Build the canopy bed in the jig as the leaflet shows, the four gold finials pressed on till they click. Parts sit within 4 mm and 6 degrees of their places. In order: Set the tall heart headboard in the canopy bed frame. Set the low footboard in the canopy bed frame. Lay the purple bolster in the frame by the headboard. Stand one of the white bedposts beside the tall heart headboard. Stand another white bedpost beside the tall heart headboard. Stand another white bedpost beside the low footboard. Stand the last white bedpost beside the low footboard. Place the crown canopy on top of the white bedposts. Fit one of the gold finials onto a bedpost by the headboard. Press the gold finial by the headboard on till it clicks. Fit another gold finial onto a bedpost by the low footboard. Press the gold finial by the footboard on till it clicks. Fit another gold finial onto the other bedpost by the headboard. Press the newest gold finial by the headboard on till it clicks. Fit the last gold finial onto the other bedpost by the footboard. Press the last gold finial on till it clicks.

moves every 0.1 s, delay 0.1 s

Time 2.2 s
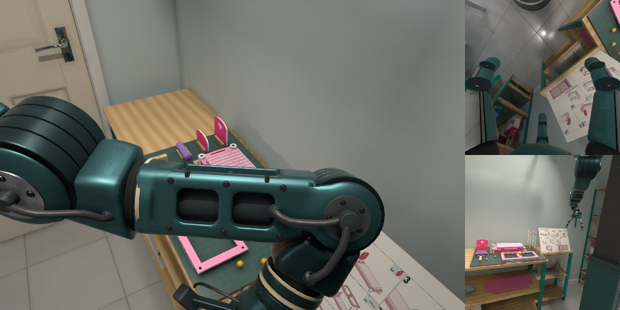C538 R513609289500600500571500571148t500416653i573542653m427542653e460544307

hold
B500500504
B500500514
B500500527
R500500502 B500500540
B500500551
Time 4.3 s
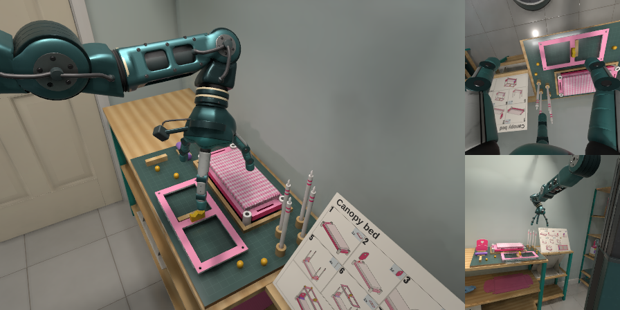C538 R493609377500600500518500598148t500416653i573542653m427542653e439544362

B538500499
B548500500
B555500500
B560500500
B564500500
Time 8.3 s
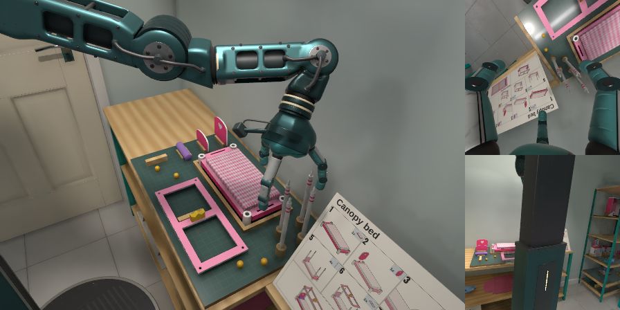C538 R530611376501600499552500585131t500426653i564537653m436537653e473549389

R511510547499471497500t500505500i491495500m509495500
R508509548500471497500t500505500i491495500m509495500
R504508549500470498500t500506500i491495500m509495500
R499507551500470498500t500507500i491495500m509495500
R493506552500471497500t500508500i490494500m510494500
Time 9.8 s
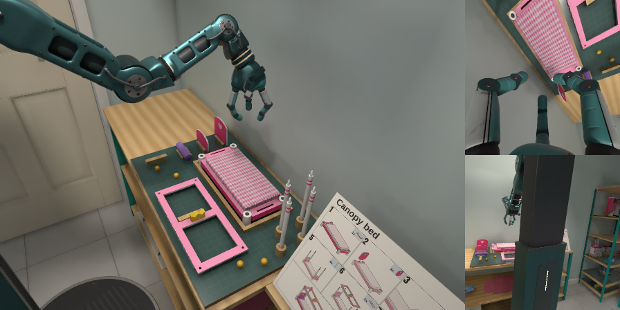C538 R513620462506599512410500544044t500467653i525514653m475514653e442581426

R480503550503473499500t500510497i485491494m515491494
R480503550503473500500t500504500i499500500m501500500
R480503550503474500500t500508498i494496498m506496498
R481502549503475500500t500498501i507504503m493504503
R482503545502476500500t500499501
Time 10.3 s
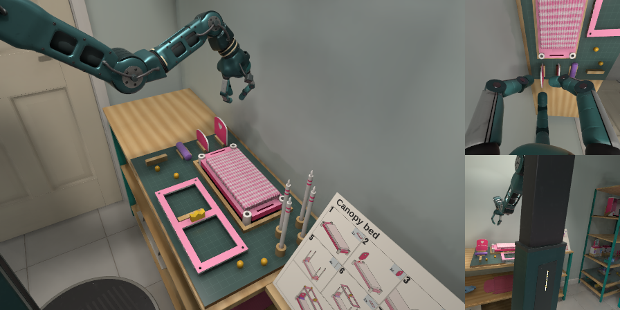C538 R503622488500599517400500499027t500475651i518510651m482510651e438579433

R483502541502478500500
R486502536502481500500
R488502531502484501500
R489501527502486501500
R491501522502488500500
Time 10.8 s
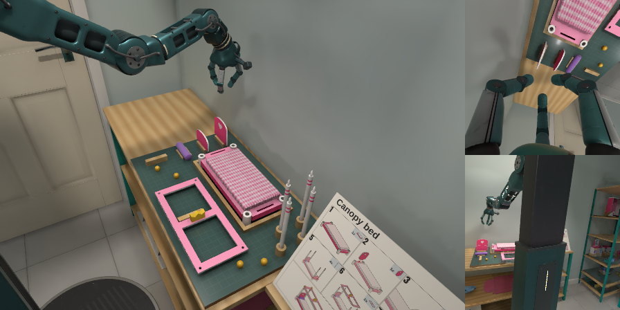C538 R494623510492598518408500460036t500473653i523513653m477513653e438570443

R493501517501491500500
R495501513501493500500
R498500507
hold
R500499500
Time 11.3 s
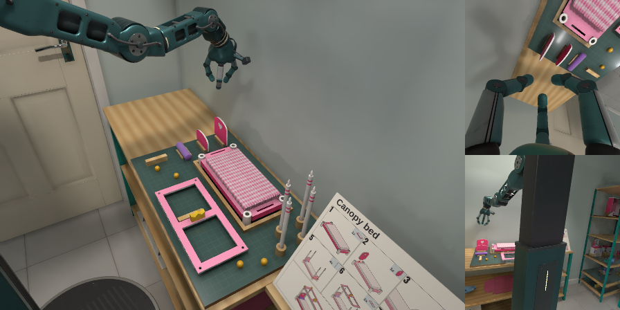C538 R491624516490598518413500450036t500473653i523513653m477513653e439565446

hold
hold
R500504500e501503500
R500510500e501509500
R500516500e501516500
R500521500e501519500
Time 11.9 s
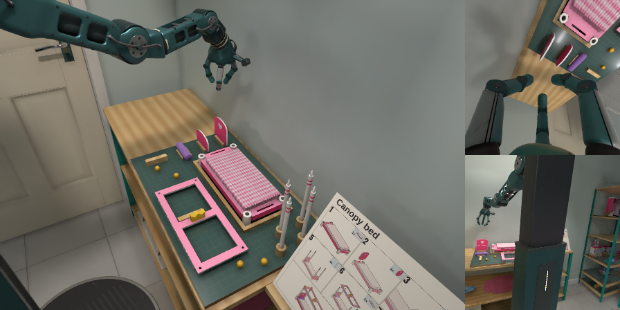C538 R491627516490598518413500450036t500473653i523513653m477513653e439569446

R500525500e501519500
R500522500e501519500
R500519500e501519500
R500519499e501519500
R500518499e501518500
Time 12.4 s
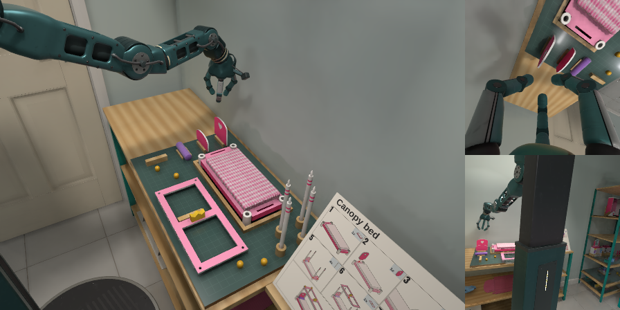C538 R491639516490598518413500450036t500473653i523513653m477513653e439580446

R500517500e501517500
R500516500e501517500
R500516500e501517500
R500517500e501517500
R500517500e501518500
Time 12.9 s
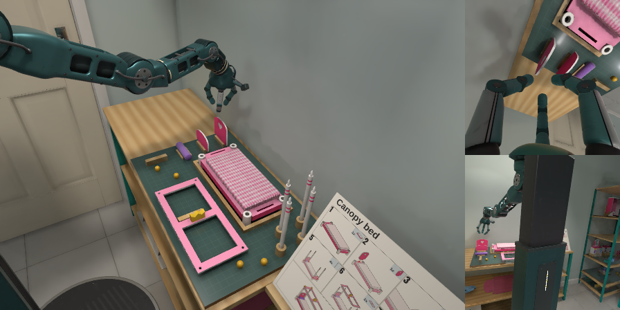C538 R491649515490598518413500450036t500473653i523513653m477513653e439589446

R500516500e501518500
R500516500e501518500
R500516500e501518500
R500513500e500518500
R500507500e500512500
